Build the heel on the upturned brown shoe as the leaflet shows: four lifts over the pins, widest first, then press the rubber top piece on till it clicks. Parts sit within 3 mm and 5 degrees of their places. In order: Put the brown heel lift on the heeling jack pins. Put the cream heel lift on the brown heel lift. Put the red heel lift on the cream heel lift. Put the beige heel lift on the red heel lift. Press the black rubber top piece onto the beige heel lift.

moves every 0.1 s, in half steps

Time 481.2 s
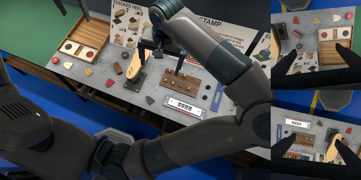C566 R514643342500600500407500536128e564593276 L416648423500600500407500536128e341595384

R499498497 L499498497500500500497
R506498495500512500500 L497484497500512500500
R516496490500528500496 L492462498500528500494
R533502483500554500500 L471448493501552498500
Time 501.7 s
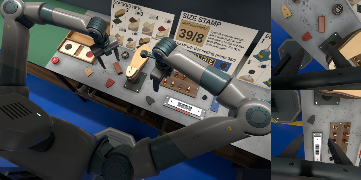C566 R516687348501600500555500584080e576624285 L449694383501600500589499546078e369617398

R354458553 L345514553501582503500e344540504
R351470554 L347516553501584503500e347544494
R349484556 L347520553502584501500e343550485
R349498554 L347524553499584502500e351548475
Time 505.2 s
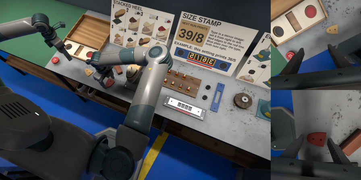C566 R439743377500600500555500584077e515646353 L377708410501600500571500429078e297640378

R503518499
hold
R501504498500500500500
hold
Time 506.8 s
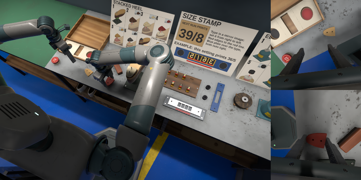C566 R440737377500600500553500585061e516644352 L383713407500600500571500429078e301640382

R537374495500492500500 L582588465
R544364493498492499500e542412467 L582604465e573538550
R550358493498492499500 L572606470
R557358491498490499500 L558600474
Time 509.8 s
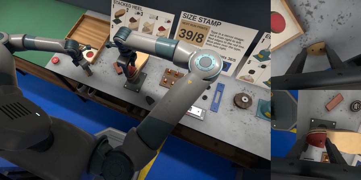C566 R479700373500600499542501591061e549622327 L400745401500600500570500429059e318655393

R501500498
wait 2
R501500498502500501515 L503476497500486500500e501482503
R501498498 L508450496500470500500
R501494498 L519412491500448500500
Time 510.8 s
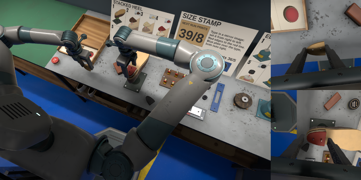C566 R479698372500600500546500589076e550620325 L406726399501600501593500464059e324644395

R568478444500582500500 L602384461499418502500
R588494427500596500500 L614392456500418500500
R597504417500600500500e573494399 L621400454500416500500e624428518
R600516414500602500500e573502393 L628410452500416500500e632428512
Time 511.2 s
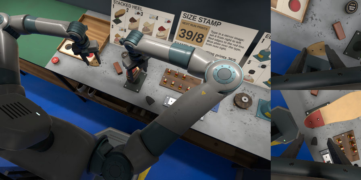C566 R490695363500600500581500558076e560617311 L423707393500600501599500510059e342633399

R600522414498602499500e568510389 L631420450500416500500e639430505
R600530414498602499500e565522386 L635428450501418498500e641438498
R599532416498600499500e561528383 L637438448501418498500e644442488
R599536418499600497500 L642448448501418498500e646448480
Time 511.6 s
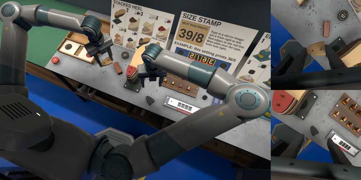C566 R509700348500600500600500496076e572620291 L448693384499600500580500560059e365621399

R596536419499602497500 L642462446501418498500e649458473
R589536423499602497500 L633480449501430498500e639472470
R578532432500598500500 L619498455501446498500e625488470
R561526446500584500500 L590514465501466498500e595502477
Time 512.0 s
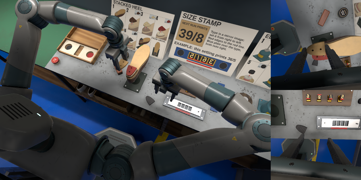C566 R525706335500600500581500441076e580626271 L471689376499600500549500587059e389614394

R543518461499566497500 L562522475
R524510476499542497500 L533518487
hold
hold
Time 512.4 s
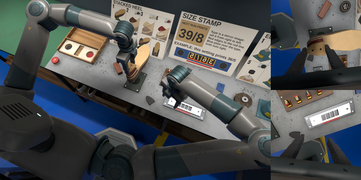C566 R531709330500600500560500420076e582630263 L479692373499600500542500591059e397616392

hold
hold
hold
R496498499 L496498499
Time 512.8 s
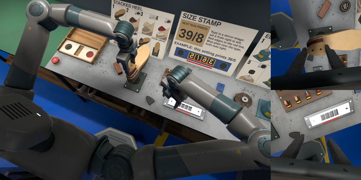C566 R531709330500600500559500420076e582630263 L480692373500600500542500591059e397616392

R494498500 L494498500
L492498500
hold
hold
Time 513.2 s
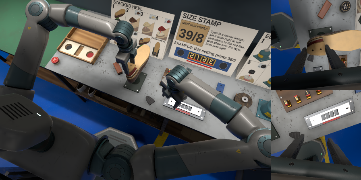C566 R531709330500600500559500420076e582630263 L479692373500600500542500591059e397616392

hold
L499502497
L499508497498500499500
L498514499
L498516499
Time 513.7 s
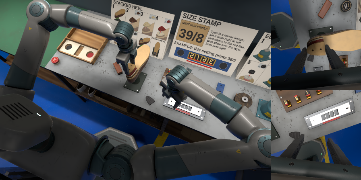C566 R531709330500600500559500420076e582630263 L479694373500600500542501591059e397617393

L498518499
L497520497
L497518497
L496512499
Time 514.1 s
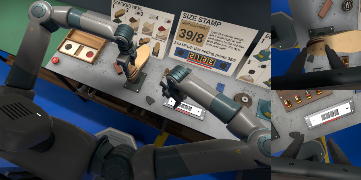C566 R531709330500600500559500420076e581630263 L479697373500600499542501591059e397619393

L498506499
hold
hold
hold
L498500499500500500520
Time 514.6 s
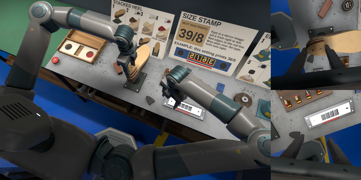C566 R531709330500600500559500420076e581630263 L479697373500600500542500591059e397619393

L498498499
L498494499
L494486498
R496496499 L485470500
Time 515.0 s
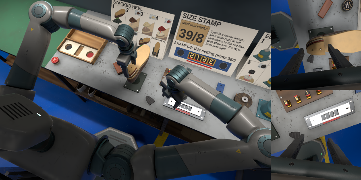C566 R531709330500600500559500420076e581630263 L479697373500600500542501591079e397619393

R494498500 L470456503
R478506510 L439448508e442468505
R457516522 L406450513e411466510
R434538538 L374456515
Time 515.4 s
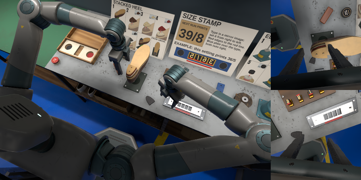C566 R527711332500600500559500420076e581629267 L469689374500600500542500591079e389614394

R416560547 L354466520
R406584553 L345474521
R406600553e461532641 L343482520e346500505
R416606547e460542628 L344488519e344504496
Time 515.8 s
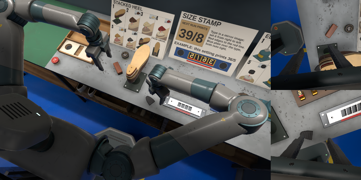C566 R513725341501600499560499420076e576631288 L444685378501600500542500591079e364613396

R430602537e462550608 L344492519e345510487
R451588524e472550575 L354494518e355518482
R471568514e481542547 L369496516e370522479
R486542506 L396498512
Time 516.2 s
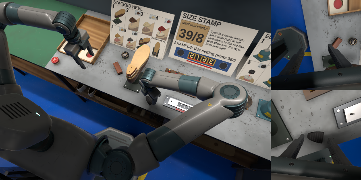C566 R505739346501600499559499420076e571638303 L421684381501600500542500591079e339614393

L422498507
L455498503
L479498502
hold
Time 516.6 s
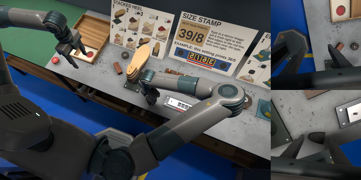C566 R504740346500600500559500420076e570640304 L413684382500600500542500591079e329617391

hold
hold
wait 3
R501498498 L501498496
hold
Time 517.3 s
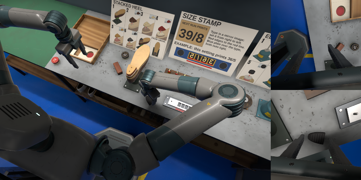C566 R504740346500600500560500420076e570640304 L413684382500600500542501591079e329616391

hold
R501498498
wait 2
R501510498
R501522498
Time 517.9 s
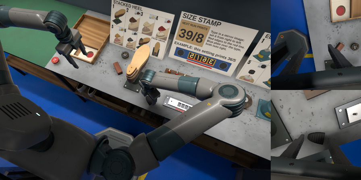C566 R505741346500600500560500420076e571640304 L413684382500600500542501591079e329616391

R499528497
R498526499499500502491
R498518499
hold
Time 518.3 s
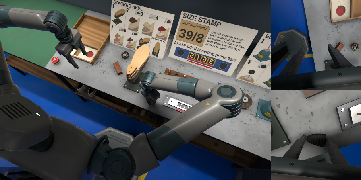C566 R505745346500600499559500420067e570643305 L413684382500600500542501591079e329616391

hold
hold
R499500497501500498480
hold
